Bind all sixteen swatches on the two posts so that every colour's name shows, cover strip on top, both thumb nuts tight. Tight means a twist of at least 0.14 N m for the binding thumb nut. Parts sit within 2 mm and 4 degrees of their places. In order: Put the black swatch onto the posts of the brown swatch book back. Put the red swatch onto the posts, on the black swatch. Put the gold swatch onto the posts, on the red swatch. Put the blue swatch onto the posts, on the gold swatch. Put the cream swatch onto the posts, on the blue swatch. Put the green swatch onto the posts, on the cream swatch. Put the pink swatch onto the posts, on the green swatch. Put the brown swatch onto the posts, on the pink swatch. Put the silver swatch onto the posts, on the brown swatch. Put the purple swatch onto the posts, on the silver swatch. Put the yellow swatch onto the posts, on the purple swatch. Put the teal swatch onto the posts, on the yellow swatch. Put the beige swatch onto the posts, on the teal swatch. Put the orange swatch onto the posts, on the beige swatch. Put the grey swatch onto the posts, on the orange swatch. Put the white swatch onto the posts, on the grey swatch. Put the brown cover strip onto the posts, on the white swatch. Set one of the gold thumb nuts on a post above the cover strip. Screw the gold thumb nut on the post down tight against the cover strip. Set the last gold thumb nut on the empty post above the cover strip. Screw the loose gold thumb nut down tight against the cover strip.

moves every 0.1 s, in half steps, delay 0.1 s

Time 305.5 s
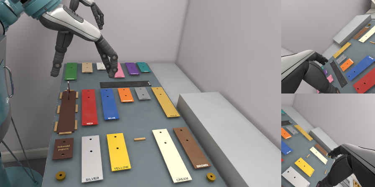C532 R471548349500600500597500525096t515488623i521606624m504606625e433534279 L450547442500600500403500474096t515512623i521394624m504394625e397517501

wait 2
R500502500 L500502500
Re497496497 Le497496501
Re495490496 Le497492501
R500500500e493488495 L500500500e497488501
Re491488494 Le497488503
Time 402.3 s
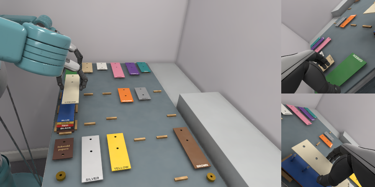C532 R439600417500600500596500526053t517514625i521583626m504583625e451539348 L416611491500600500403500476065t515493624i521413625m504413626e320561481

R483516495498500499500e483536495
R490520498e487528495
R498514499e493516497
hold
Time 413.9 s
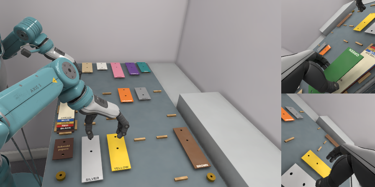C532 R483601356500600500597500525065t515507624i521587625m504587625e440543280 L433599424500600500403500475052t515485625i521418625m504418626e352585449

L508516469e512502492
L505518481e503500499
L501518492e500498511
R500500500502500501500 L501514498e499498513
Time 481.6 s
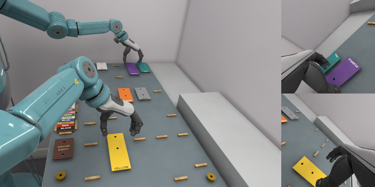C532 R492601360500600500597500524065t515507624i521587626m504587625e448550283 L496611516500600500403500475065t515493624i522414626m504413626e407562484

hold
L500514500
L499526497
L497532497
L496532499
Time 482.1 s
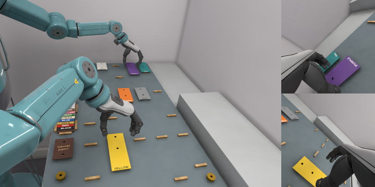C532 R492601360500600500597500524065t515507624i521587626m504587625e448550283 L496614516500600500403500475065t515493624i522414626m504413626e407562483

L498528499
L501522498
L501512498
L500504500
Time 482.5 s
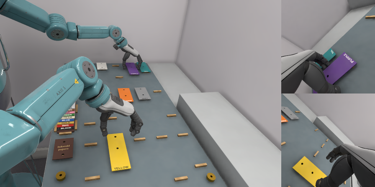C532 R492601360500600500597500524065t515507624i521587626m504587625e448550283 L496619516500600500403500475065t515493624i522414626m504413626e407563482

Lm501500500
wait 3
Lt501491500i500506500m500504500
hold
Lt501492500i500506500m500504500
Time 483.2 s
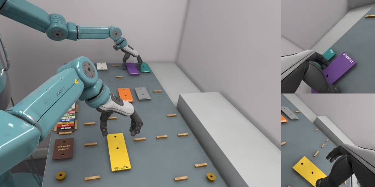C532 R492601360500600500597500524065t515507624i521587626m504587625e448550283 L496620516500600500403500475062t515491624i522415626m504414625e407563482

Lt501495500i499505500
Lt501493500i499505500
Lt501492500
Lt501492500m500502500
Lm500503500
hold
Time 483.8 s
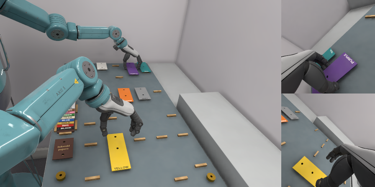C532 R492601360500600500597500524065t515507624i521587626m504587625e448550283 L496620516500600500403500475052t516485625i521418626m504417625e407563482

Lt501494500
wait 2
L500490500
L500476500
L497460492
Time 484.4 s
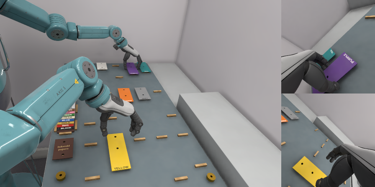C532 R492601360500600500597500524065t515507624i521587626m504587625e448550283 L496618516500600500403500475052t517485625i521418626m504418626e407563482

L490454481
L481462471
L478478463
L481490467
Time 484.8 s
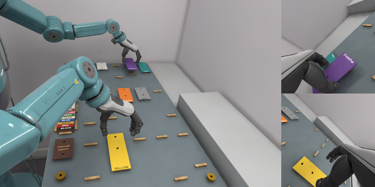C532 R492601360500600500597500524065t515507624i521587626m504587625e448550283 L493610511500600501403500475052t517485625i521418626m504418626e402566484

L488496476
L494500489
L497502497
hold
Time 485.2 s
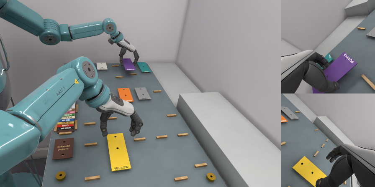C532 R492601360500600500597500524065t515507624i521587626m504587625e448550283 L491609507500600500403500475052t517485625i521418626m504418626e398570484

hold
R500502500
Re497496501 L500502500e501490498
Re495490502 Le500482494
R500502500e492484503 Le502474490
Re490480505 L500502500e503470488
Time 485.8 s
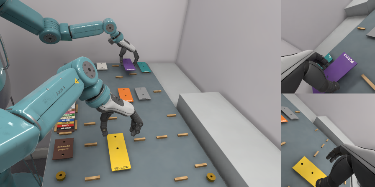C532 R492601360500600500597500524065t515507624i521587626m504587625e447549283 L491610507500600500403500475052t517485625i521418626m504418626e398568484

Re490478505 Le503464488
Re489476506 Le503460486
R500500500e489476506 Le505460487
R500500500e490476505 Le507460488
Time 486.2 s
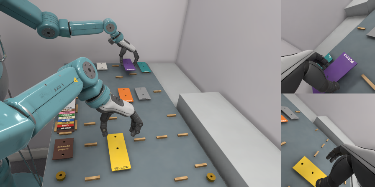C532 R492601360500600500597500524065t515507624i521587626m504587625e445544284 L491610507500600500403500475052t517485625i521418626m504418626e398561481

Re491480505 L500500500e507464488
R500498500e492482503 L501498498e506470490
Re495488502 Le505478493
L500498500
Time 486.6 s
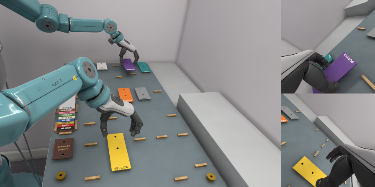C532 R492601360500600500597500524065t515507624i521587626m504587625e443539286 L491610507500600500403500475052t517485625i521418626m504418626e400553479

hold
L500500500
hold
hold
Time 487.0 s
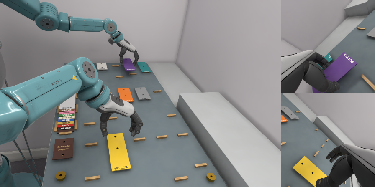C532 R492601360500600500597500524065t515507624i521587626m504587625e443539286 L491610507500600500403500475052t517485625i521418626m504418626e400552478

hold
L500484500
L498470495
L484472474
L471482452
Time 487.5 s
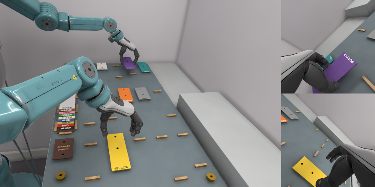C532 R492601360500600500597500524065t515507624i521587626m504587625e443539286 L491606506500600500403500475052t517485625i521418626m504418626e399552479

L460490433
L452494419
L449496411
L448496409
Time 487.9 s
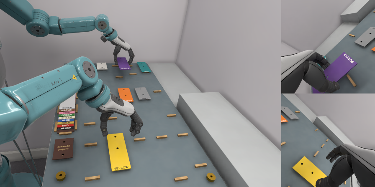C532 R492601360500600500597500524065t515507624i521587626m504587625e443539286 L483604493500600501403500475052t517485625i521418626m504418626e387561479

L448496409
L448496409
L448496409
L449496407
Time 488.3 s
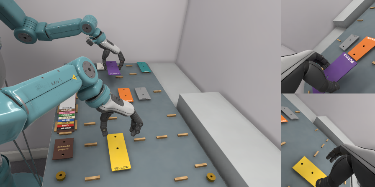C532 R492601360500600500597500524065t515507624i521587626m504587625e443539286 L471602474501600501403501475052t517485625i521418626m504418626e377569474

L448496409
L448496409
L448496409
L448496409500498500500
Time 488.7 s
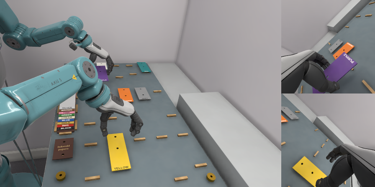C532 R492601360500600500597500524065t515507624i521587626m504587625e443539286 L460602454500600500403501475052t517485625i521418626m504418626e369574467

L450496414
L454496420
L461496431
L467498442
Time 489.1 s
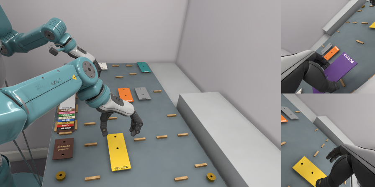C532 R492601360500600500597500524065t515507624i521587626m504587625e443539286 L449601435501600501403501474052t517485625i521418626m504418626e363578457

L476498458
L485498473
L492500486
L498500495497500501500
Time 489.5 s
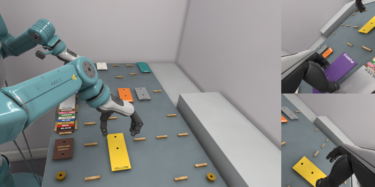C532 R492601360500600500597500524065t515507624i521587626m504587625e443539286 L444600426501600501403501474052t517485625i521418626m504418626e361580452

hold
L500500500
hold
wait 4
L488500497502500501500
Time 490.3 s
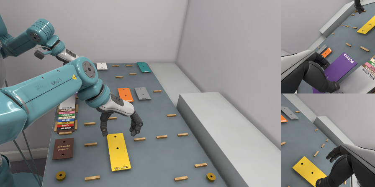C532 R492601360500600500597500524065t515507624i521587626m504587625e443539286 L443600425500600500403500474052t517485625i521418626m504418626e360580452

L476498495502502501500
L467498491502502501500
L464502492502502501500
L471510493
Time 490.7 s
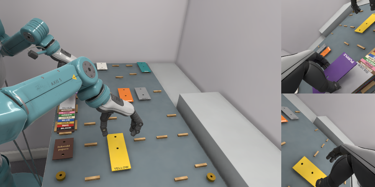C532 R492601360500600500597500524065t515507624i521587626m504587625e443539286 L438600424500600501403500475052t517485625i521418626m504418626e357580452

L479514494
L488518497501500503500
L494518500
L498512499
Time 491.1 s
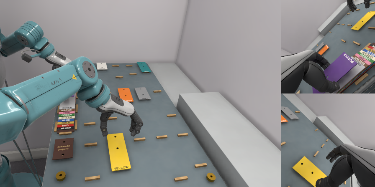C532 R492601360500600500597500524065t515507624i521587626m504587625e443539286 L434603423499600502403499476052t517485625i521418626m504418626e352580452

hold
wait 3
L502502501
L502504501
L500506500
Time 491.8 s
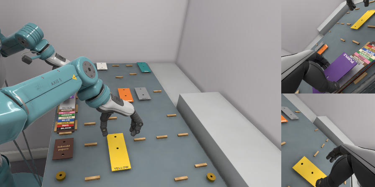C532 R492601360500600500597500524065t515507624i521587626m504587625e443539286 L434604423499600502403499476052t517485625i521418626m504418626e352580452

L500506500
L500506500
L500506500
hold
